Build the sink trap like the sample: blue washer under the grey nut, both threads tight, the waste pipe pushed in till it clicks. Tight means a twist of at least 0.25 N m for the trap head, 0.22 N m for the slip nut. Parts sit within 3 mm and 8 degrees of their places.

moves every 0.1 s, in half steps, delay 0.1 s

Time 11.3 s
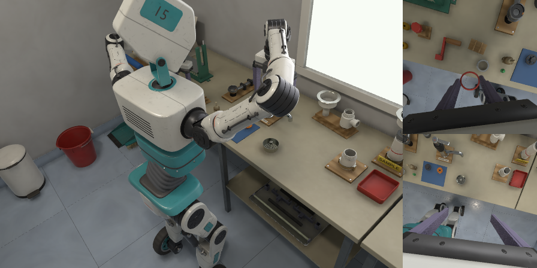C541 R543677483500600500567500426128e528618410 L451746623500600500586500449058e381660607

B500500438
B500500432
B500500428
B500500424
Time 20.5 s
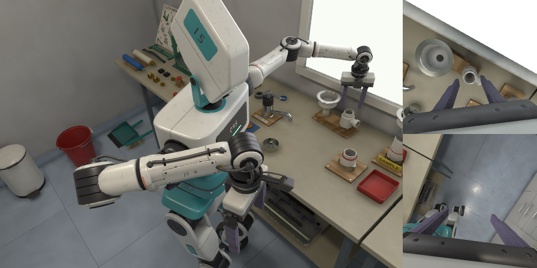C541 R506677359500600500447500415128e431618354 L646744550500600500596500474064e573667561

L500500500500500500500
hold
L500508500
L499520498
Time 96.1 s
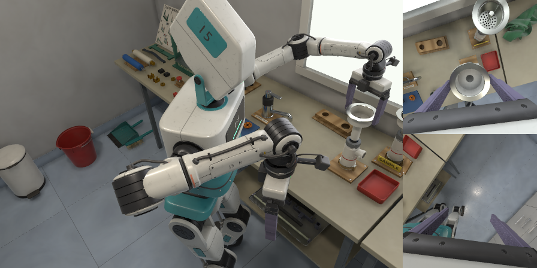C541 R525677367500600500464500407128e453618348 L628707489500600500548500412113e578656543

L500516500500536500500
L500512500500542500500
L500512500500544500500
L500512500500542500500
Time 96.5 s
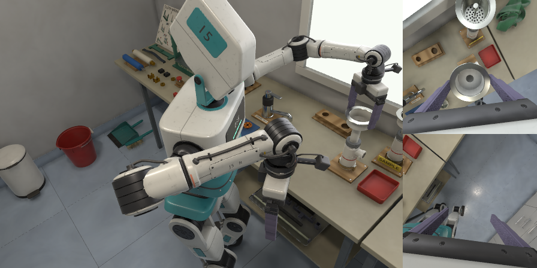C541 R525677367500600500464500407128e453618348 L628711489500600500519500402113e578658543

L500516500500538500500
L500528500500524500500
L500538500
L500536500
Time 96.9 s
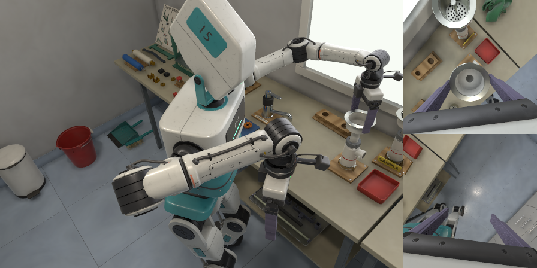C541 R525677367500600500464500407128e453618348 L628717489500600500501500400113e578661544

L500528500500500500500
L500524500
L500530500
L500538500
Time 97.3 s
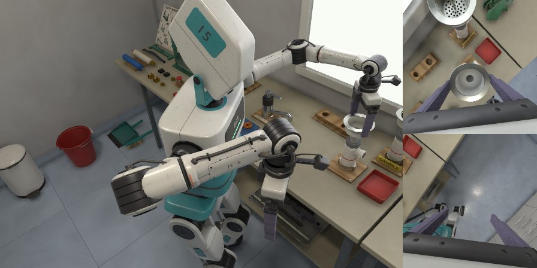C541 R524677367500600500464500407128e453618348 L628719489501600500501500400113e578662545

L500546500
L498548501
hold
hold
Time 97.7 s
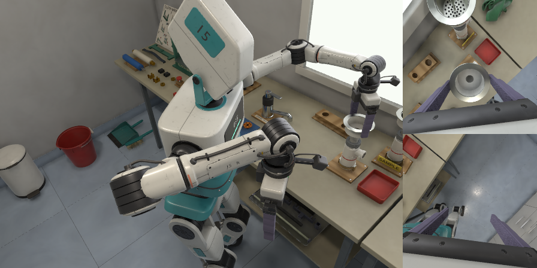C541 R524677368500600500464500407128e453618348 L628720489502600499500499400113e578663545

hold
L498528501
L500516500
L500504500
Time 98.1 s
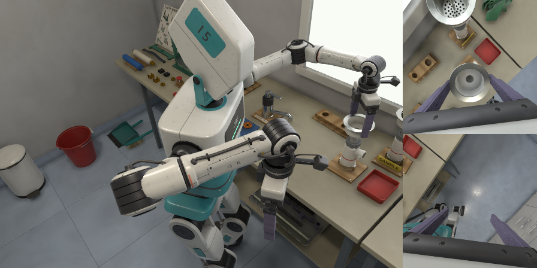C541 R524677367500600500464500407128e453618348 L628720489501600499500499400113e578663545

L500494500
L500492500
hold
hold
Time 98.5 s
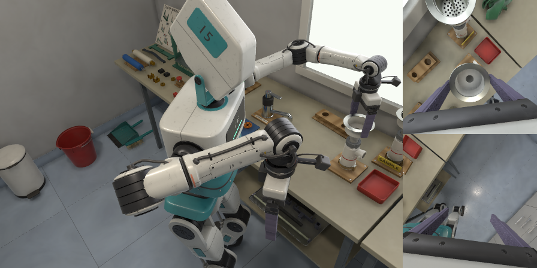C541 R525677368500600500464500407128e453618348 L628720489500600499500499400113e578663545

L500498500500500500500
hold
hold
hold
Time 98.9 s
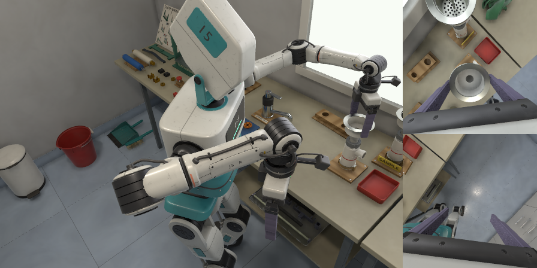C541 R525677368500600500464500407128e453618348 L628720489500600498500498400113e578663545

L500498500500500500500
hold
hold
hold
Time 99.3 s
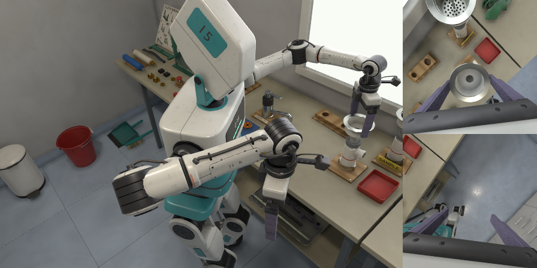C541 R525677367500600500464500407128e453618348 L628720489500600498500498400113e578663545

L500500500500500500515
hold
hold
hold
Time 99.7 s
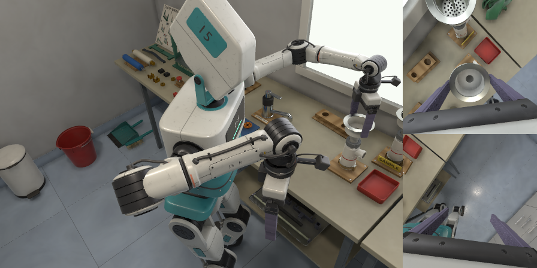C541 R525677367500600500464500407128e453618348 L628720489500600498500498400115e578663545

hold
hold
L500496500
L500478500504500501500
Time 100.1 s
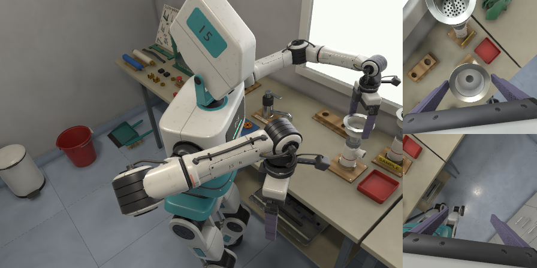C541 R525677367500600500464500407128e453618348 L628720489500600498500498400128e578663545

L500460500504498501500
L499446498502496499500
L500440500500492500460
L498448501500492500460
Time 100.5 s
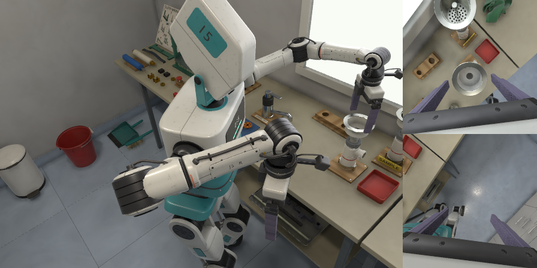C541 R525677367500600500464500407128e453618348 L628709489500600500503500400128e578658543

L498464501500494500460
L500482500500496500460
L500496500500498500460
L500502500500500500460
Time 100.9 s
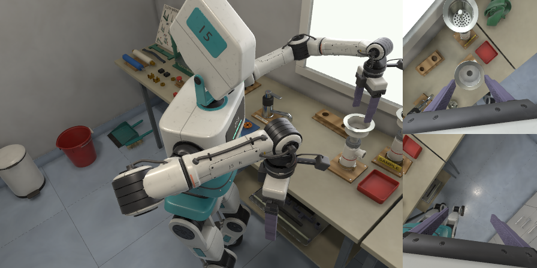C541 R525677367500600500464500407128e453618348 L628704489500600500507500400088e578656542

L500502500500500500460
L500500500500500500460
L500500500500500500468
hold
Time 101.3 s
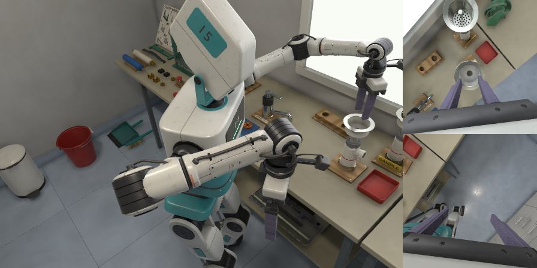C541 R525677367500600500464500407128e453618348 L628704489500600500507500400048e578656542

hold
hold
hold
hold
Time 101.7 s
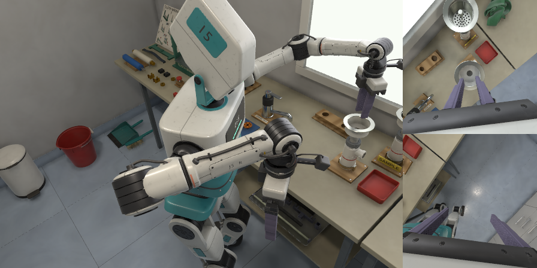C541 R525677367500600500464500407128e453618348 L628704489500600500507500400034e578656542

B499500500
B491500500
B477500501
B462500502
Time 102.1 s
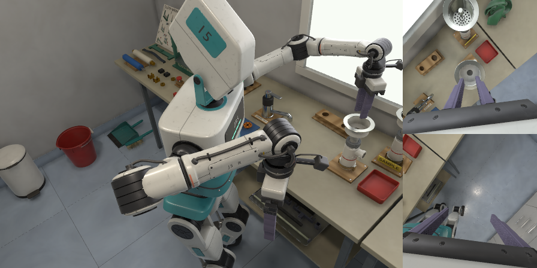C541 R522677369499600500464500407128e449618350 L624704490500600500507500400034e574656544

B451500503
B445500503
B443500502
B446500502
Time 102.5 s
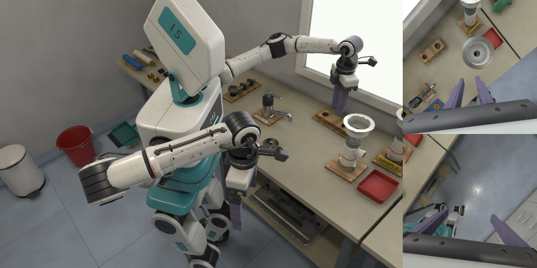C541 R500677378500600500465500407128e428618358 L602704500500600500508500400034e552656553

B453500502
B464500502
B479500501
hold
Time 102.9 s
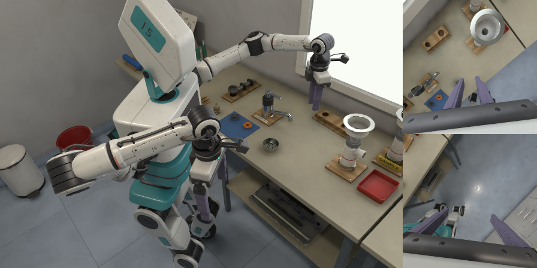C541 R484677384500600500465500406128e413618364 L585703507501600500508500400034e536656559

L506504498
hold
hold
hold
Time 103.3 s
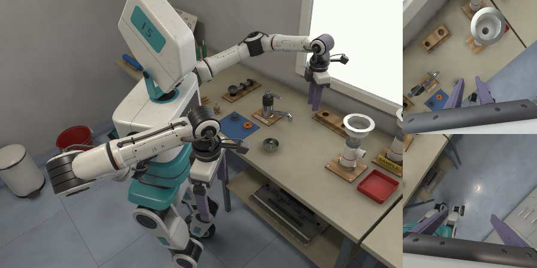C541 R485677384500600500465500406128e414618363 L587704507500600500508500400034e536656559

hold
hold
L493512504
L482526510
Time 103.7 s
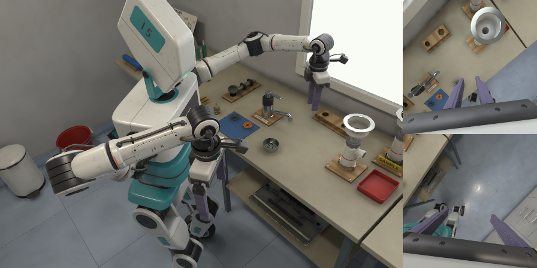C541 R485677384500600500465500406128e413618363 L586705507500600500508500400034e536657560

L474544517
L467558522
L457574529
L448584534
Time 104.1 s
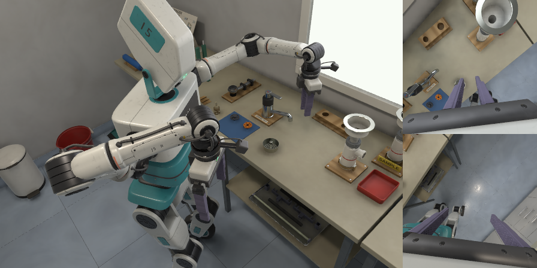C541 R485677384500600500465500406128e413618364 L579717512500600500508500400034e532663570

L444590536500502500500
L444592536
L444594536
L444594536
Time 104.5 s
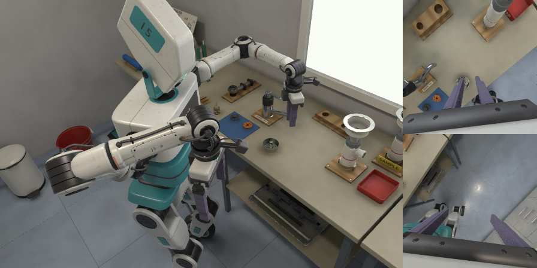C541 R485677384500600500465500406128e413618363 L566738520501600500507500400034e524671582

L446590535
L448584532
L455574528501502502500
L463562523
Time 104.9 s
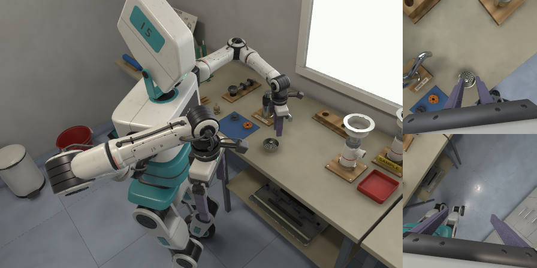C541 R485677384500600500465500406128e413618363 L555756527500600500507500400034e517676590

L474544517e484498516
L483528512e489500510
L492512507e494498506
Le497500503
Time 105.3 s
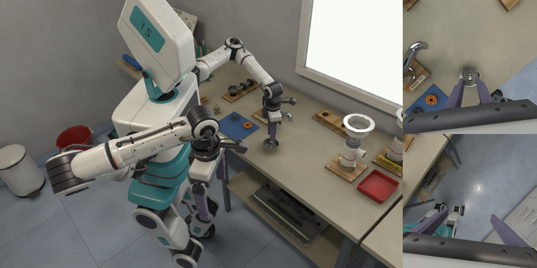C541 R485677384500600500465500406128e413618364 L551763530500600500506500400034e514676592

L500500500
hold
L500502500
L502512499
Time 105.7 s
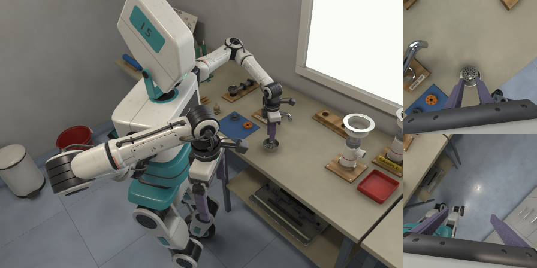C541 R485677384500600500465500406128e413618364 L551763530500600500506500400034e514676592

L501524497
L499534498
L500538500
L501534502
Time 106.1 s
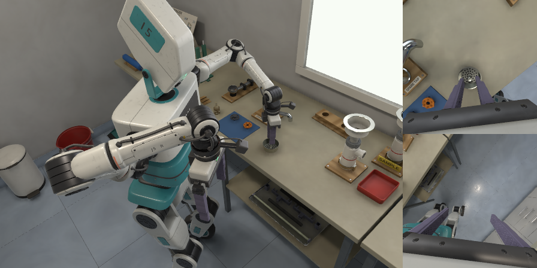C541 R485677384500600500465500406128e413618364 L551770530500600501506501400034e516678591

L500524500
L502512499
hold
hold
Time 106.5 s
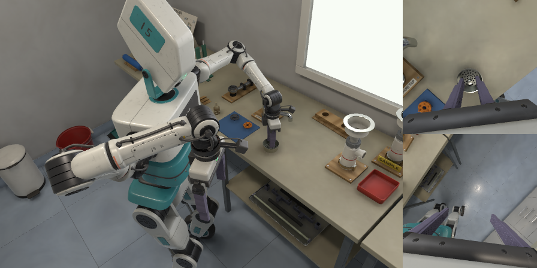C541 R485677384500600500465500406128e413618364 L551774530500600500506500400034e516679590

L498500501500500500476
hold
hold
hold
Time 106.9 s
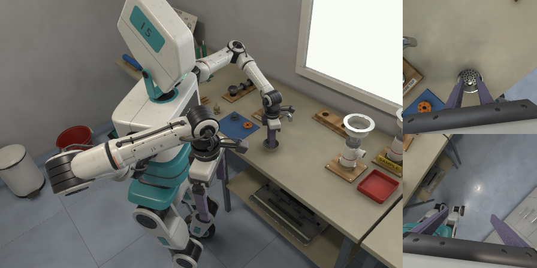C541 R485677384500600500465500406128e413618364 L551774530500600500506500400022e516679590

hold
hold
hold
L500500500500500500496
